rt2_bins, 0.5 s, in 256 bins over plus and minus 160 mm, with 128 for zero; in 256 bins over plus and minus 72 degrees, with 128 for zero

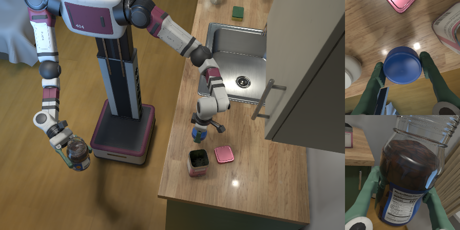R 609 77 1067, 52 84 -15, 85 -51 11, 75. L 378 517 1003, -2 -1 -100, 99 -11 -2, 64. Camera 1024 475 2162, -52 -6 -85, -18 98 3

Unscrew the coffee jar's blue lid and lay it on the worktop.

0 128 128 128 128 128 128 88 74 186 91 129 126 155 115
